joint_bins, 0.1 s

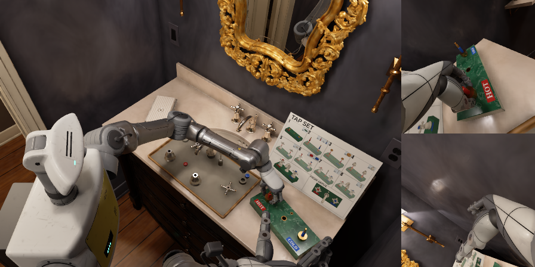R joints 60 33 -2 139 36 -101 122, 581 -145 689, 50 85 -13, 86 -51 -2, 104, tips 9 -10 133, 25 112 135, 7 113 135, -11 113 131. L joints 35 51 -40 90 69 -53 -16, 682 303 71, 0 2 -100, -68 73 1, 28, tips 15 -30 134, 26 -73 136, 7 -75 135, -11 -43 67. Torso joints 921. Base. Camera 402 -435 1288, -1 67 -74, 100 0 -1

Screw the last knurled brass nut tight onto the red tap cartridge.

128 128 128 128 128 128 128 255 128 128 128 128 128 128 128 128 128 128 128 128 141 121 128 102 157 103 69 33 128 128 127 128 128 128 128 128 128 128 128 127 128 128 128 128
